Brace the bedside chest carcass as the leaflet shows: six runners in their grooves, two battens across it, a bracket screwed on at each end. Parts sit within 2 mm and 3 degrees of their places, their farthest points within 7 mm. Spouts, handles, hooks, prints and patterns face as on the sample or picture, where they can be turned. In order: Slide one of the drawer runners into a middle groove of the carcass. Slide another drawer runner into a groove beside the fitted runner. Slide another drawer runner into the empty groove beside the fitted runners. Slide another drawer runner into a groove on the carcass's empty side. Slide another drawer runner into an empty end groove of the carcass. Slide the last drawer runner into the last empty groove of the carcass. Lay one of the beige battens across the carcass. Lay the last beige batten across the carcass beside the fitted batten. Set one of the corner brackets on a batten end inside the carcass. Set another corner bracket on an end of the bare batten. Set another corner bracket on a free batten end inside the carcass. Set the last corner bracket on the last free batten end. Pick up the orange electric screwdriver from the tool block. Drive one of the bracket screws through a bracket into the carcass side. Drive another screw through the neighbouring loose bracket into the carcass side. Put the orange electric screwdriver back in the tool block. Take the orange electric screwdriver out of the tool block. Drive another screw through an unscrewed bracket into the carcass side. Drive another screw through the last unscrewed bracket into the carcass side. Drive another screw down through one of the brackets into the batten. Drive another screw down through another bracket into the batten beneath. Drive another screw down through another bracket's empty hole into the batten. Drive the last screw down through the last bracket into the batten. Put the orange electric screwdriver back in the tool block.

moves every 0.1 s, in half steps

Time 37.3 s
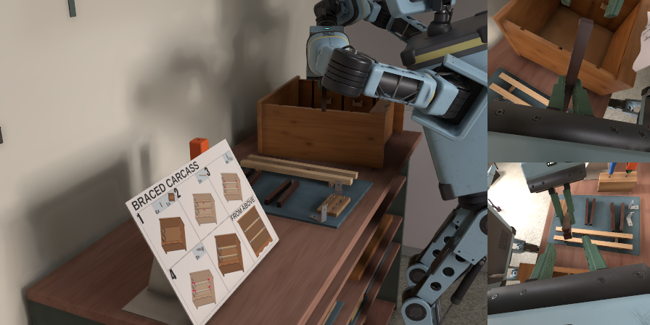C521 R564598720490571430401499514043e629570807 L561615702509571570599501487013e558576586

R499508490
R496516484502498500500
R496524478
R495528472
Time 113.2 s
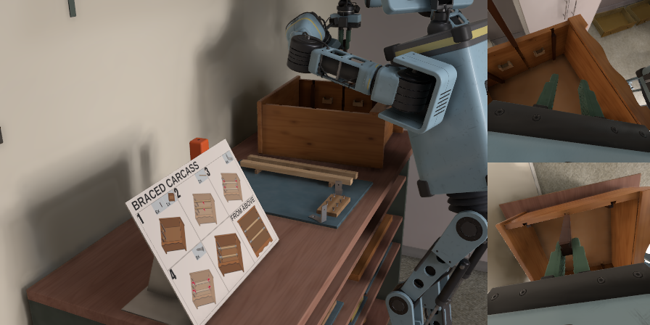C521 R596605821501600500591500459013e669558800 L589613775563571531543501410034e543583683

R500504504
R500506502
R500506500
R500508498
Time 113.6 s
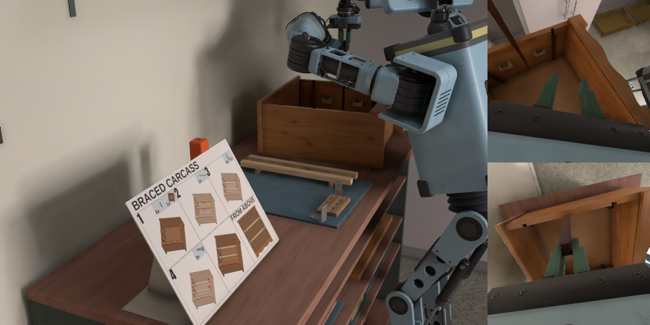C521 R596606821501600500591500459013e669559800 L589613775563571531543501410034e543583683

R500510500e502496498
R500516500
R500520500
R500516500
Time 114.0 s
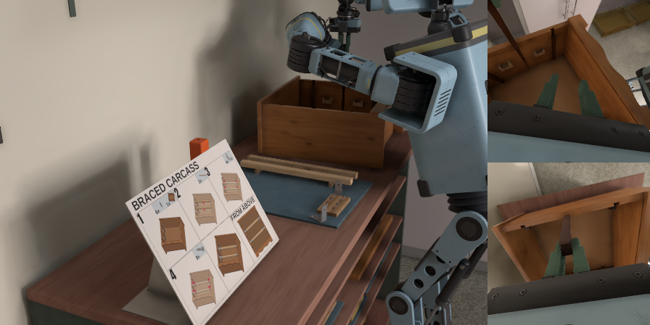C521 R596610821501600500591500459013e670559800 L589613775563571531543501410034e543583683

hold
hold
R500508500
R500520500
R500536500
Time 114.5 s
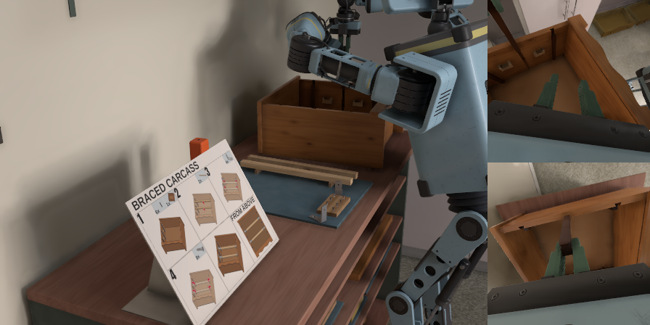C521 R596612821500600500591500459013e670560801 L589612775563571531543501410034e543583683

R500550500
R500564500
R500574500
R502578500e504540520
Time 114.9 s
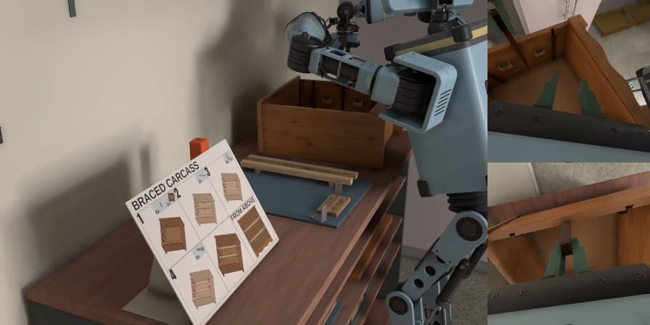C521 R596625822500600500591500459013e670565804 L589613775563571531543501410034e543583683

R502576500e504540518
R502576500500500500500e500538516
R500576500e497532510
R502570500e497528508
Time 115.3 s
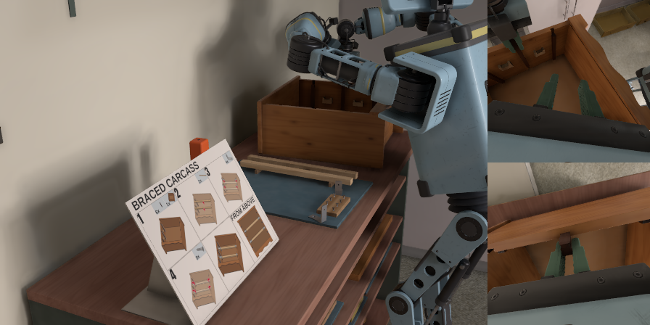C521 R596642822500600501591500459013e670573807 L589612775563571531543501410034e543583683

R502566500
R502554500
R502538500
R502526500
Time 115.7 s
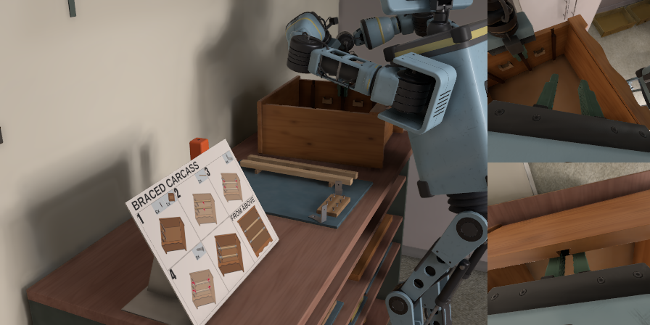C521 R596652822500600501591500459013e669578808 L589612775563571531543501410034e543583683

R502530500
R504532500
hold
hold
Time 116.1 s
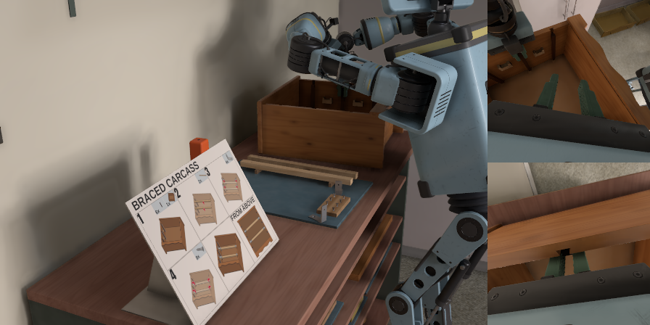C521 R596652821500600501591500459013e669578808 L589613774563571531543501410034e543583683

hold
R502516500
R502504500
R502500500
R500500500500500500515
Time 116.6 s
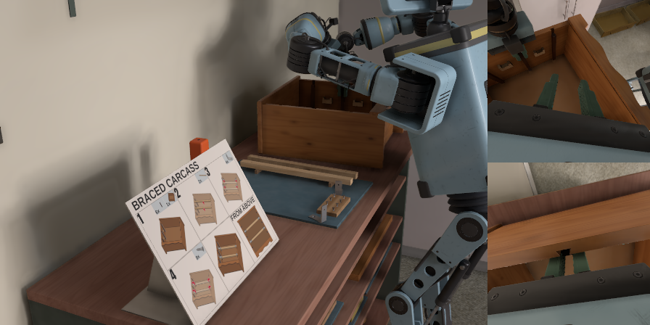C521 R596652822500600501591500459013e669578808 L589613775563571531543500410034e543583683

R500500498500500500500
hold
hold
R500498502 L498502498498500500500
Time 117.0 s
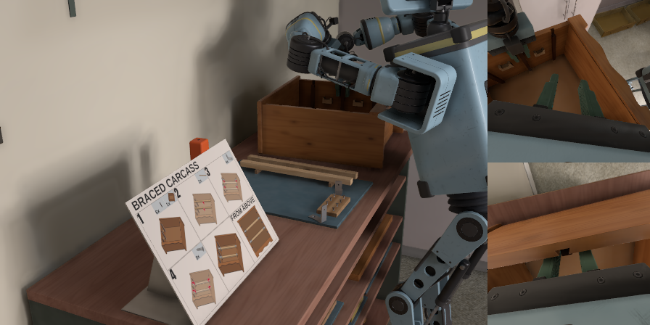C521 R596652821500600501591500459028e669578808 L589612775563571531543501410034e543583683

R500488500 L487502491494494501500
R500472498 L472502483490486503500
R498450496 L446502465480472506500
R498436496 L423504447473458509500
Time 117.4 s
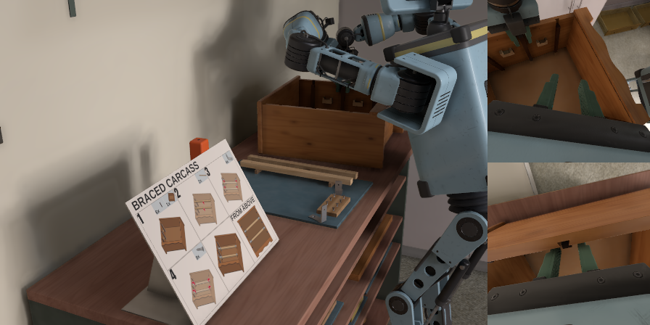C521 R596646821500600501591500459028e670575808 L582613771558575531554494416034e540580678

R498438496 L403504435469448509500e475452422
R500448496 L393506426465440511500e480448418
R500468498 L388506424467434511500e484452419
R500488500 L388514424471432513532e491458425
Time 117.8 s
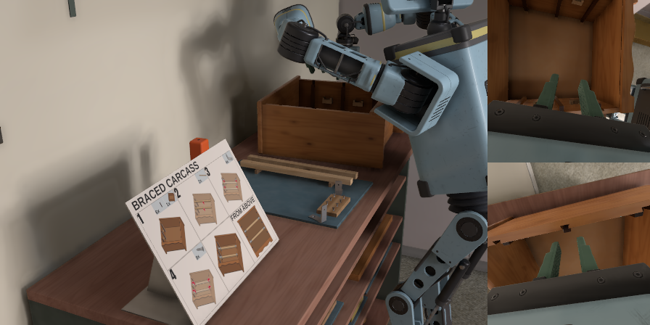C521 R596635820500600501591500459028e671571806 L560614755537587533585482451034e536570660

L393526430475432512500e496464432
L401550433479430512500
L410570442483428514500
L419584447489428513500
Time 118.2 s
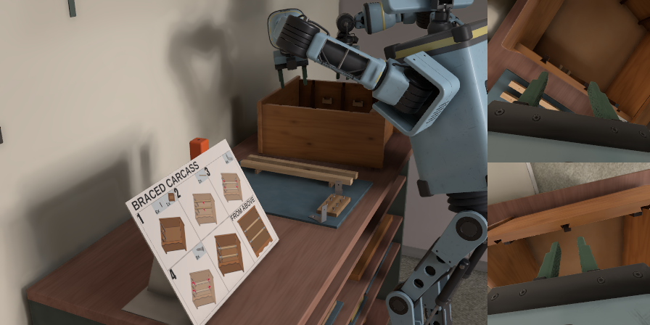C521 R595634820500600501591500459028e671570806 L538624740511594531599487504066e535564647

L423596449493428513500
L423600447497428514500e488522477
L423600449502428516500e476552476
L425600451505428516500e470568477
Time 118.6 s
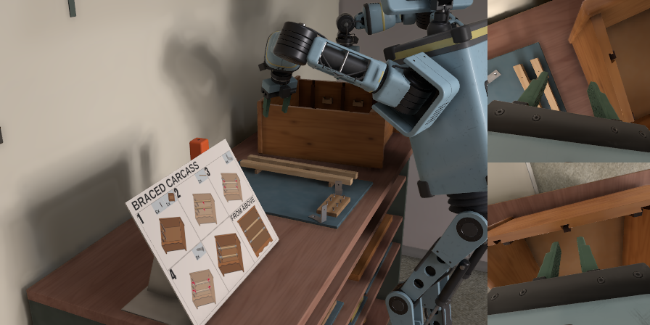C521 R596635820500600501591500459028e671571806 L521646728485595527583498556066e531570640

Re502498500 L432592456509434515500e476570480
L442592459509442513500e481566488
L455574470509458511500e487556493
L472560479505472508500e489552495
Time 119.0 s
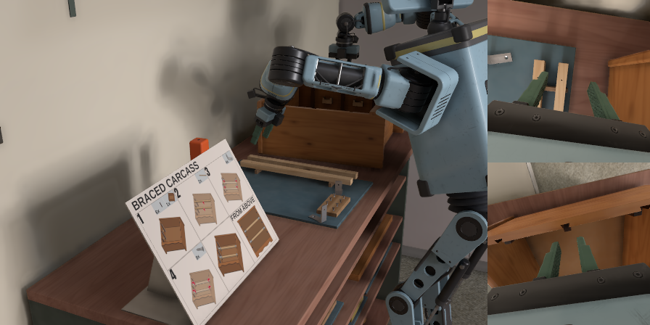C521 R595634820500600501591500459028e671571806 L509666719465591522553500585066e527584637

L485530491503486506500
L496516496
hold
hold
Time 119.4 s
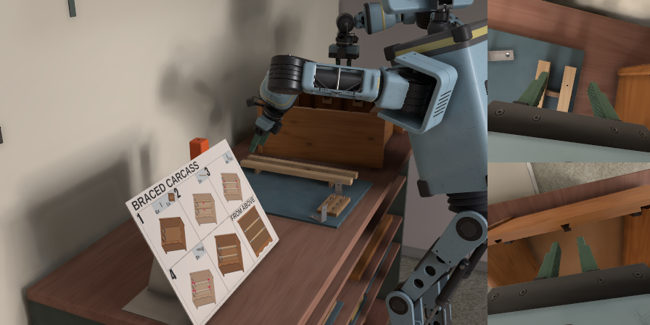C521 R595634820500600501591500459028e671571806 L507670718461590521547500588066e526588637

hold
hold
L500506502500498500471
L502514502
L504528502
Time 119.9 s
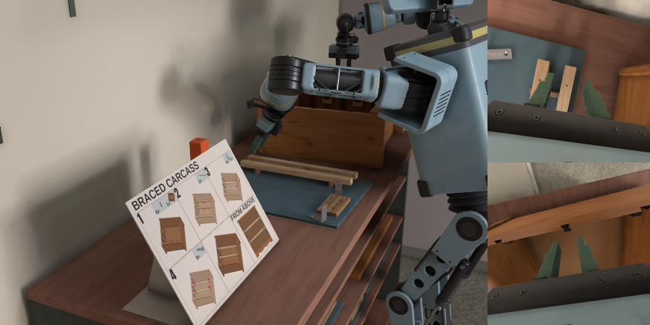C521 R595634820500600501591500459028e671571806 L507672719461590520547500589041e526589638

L504540502
L502544502
L500542500
L500534500
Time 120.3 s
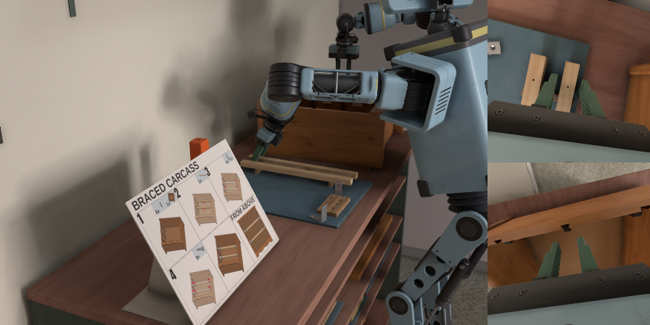C521 R595634820500600501591500459028e671571806 L507681719461590520546500589037e526594640

L500524500e499508508
Re500494498 L500512500e501500506
hold
hold
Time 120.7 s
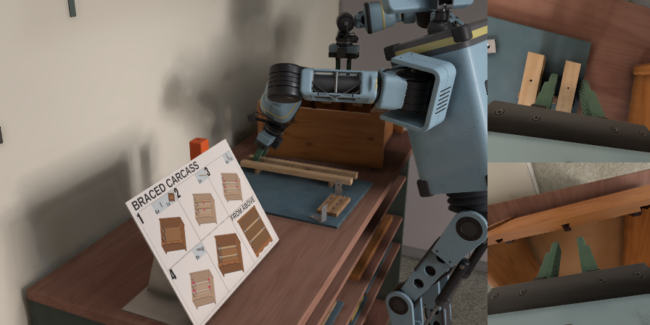C521 R595634820500600501591500459028e671570806 L507683719461590521547500589037e526595641

hold
hold
L500500500500500500463
L500500500
hold
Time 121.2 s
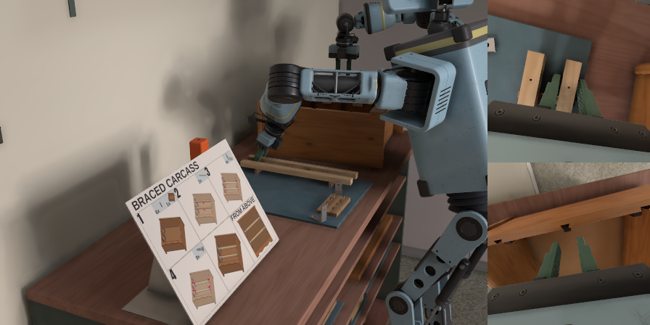C521 R595634820500600501591500459028e671570806 L507684719461590520547500589022e526595641

hold
hold
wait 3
L500492500
L500480500
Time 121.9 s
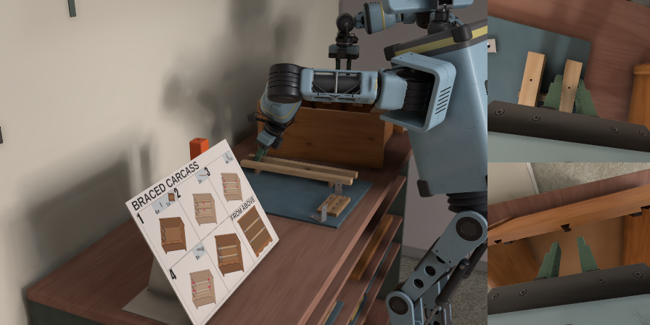C521 R595634820500600501591500459028e671570806 L507682719461590521547500588021e526595641

L502458498
L502434498
L502408496e504452476
L503388494500498498500e507444471
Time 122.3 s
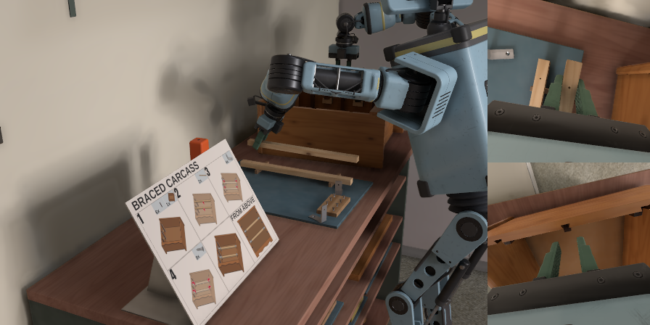C521 R595635820500600501591500459028e671571806 L508666718461590521547500589021e526588637

L505378493e511442469
L504370496e514442475
L505386491500492496500e512450483
L505400491499482494500e515454493
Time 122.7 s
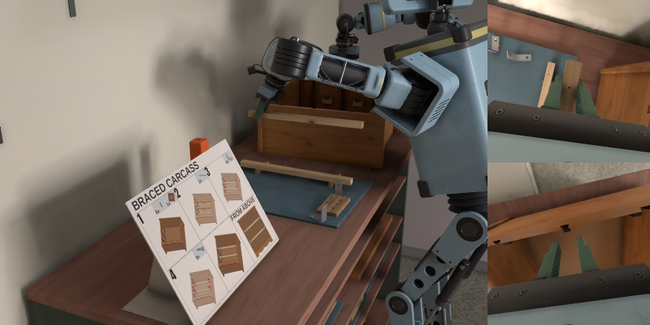C521 R595634820500600501591500459028e670571806 L508639716462590519542499591021e529576631

L503422492499464492500
L505456489499444488500
L503476488499428488500
L505492487497416488500
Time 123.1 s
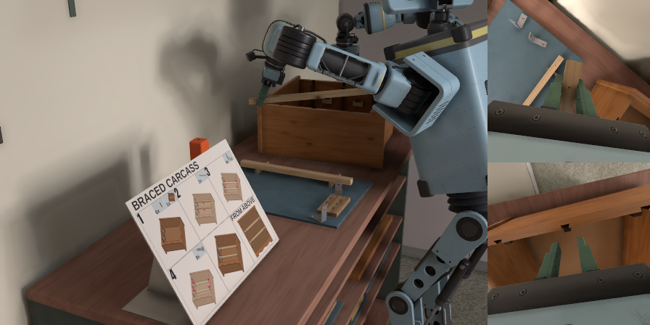C521 R595634820500600501591500459028e671570806 L509630714465594501497498600021e531569636

L507500487497412490500e509486555
L507502487496412496500e511488553
L507498485492412503500e511492555
L507498485491414507500e511496553
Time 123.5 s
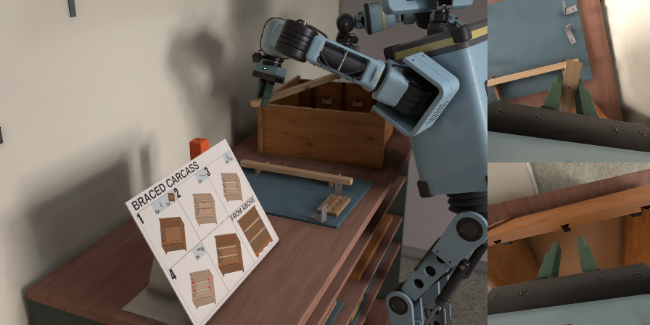C521 R595634820500600501591500459028e671571806 L511630711474593475434502575021e533567648

L505496489493424509500e512494545
L505504489493440509500
L503500494495460507500
L502498498498476504500
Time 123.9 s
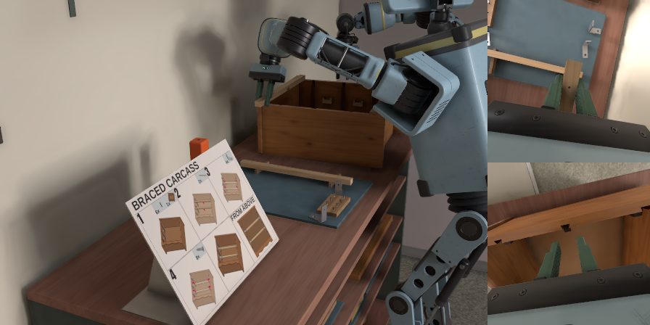C521 R595634820500600501591500459028e670570806 L512630709482590461410500543021e535567656

L502498498500490502500
hold
hold
hold
L500500502502498500500 B500499500
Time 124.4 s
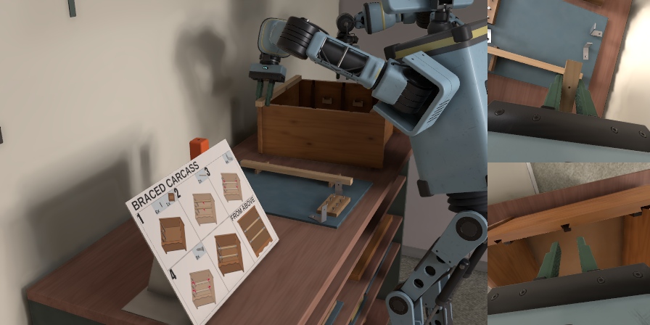C521 R595634820500600501591500459028e671570806 L512630709482590460409500541021e536567656

B500495500
L500500500500500500500 B500490500
B500485500
B500480500
